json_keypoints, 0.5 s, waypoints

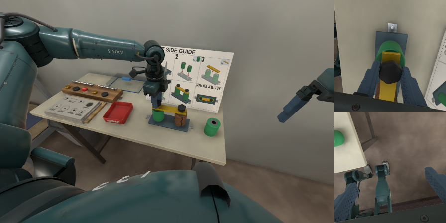R 374 -267 247, -1 0 -100, 0 -100 0, 110. L 470 172 121, 0 0 -100, 99 -13 0, 34. Base. Head 16 46. Camera 107 22 468, 67 19 -72, 27 -96 0
{"right": {"points": [374.8, -266.4, 367.1, 373.8, -201.6, 247.0, 373.8, -331.6, 247.2]}, "left": {"points": [470.3, 171.7, 241.2, 496.9, 168.6, 121.2, 443.5, 175.3, 121.3]}, "base": [0.0, 0.0, 0.000], "head": [0.278, 0.804]}

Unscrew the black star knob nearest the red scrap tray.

{"right": {"points": [374.2, -266.1, 367.6, 373.3, -201.3, 247.5, 373.3, -331.3, 247.7]}, "left": {"points": [470.0, 172.3, 241.3, 481.1, 172.6, 121.3, 459.2, 171.4, 121.3]}, "base": [-0.2, 0.1, 0.000], "head": [0.276, 0.803]}
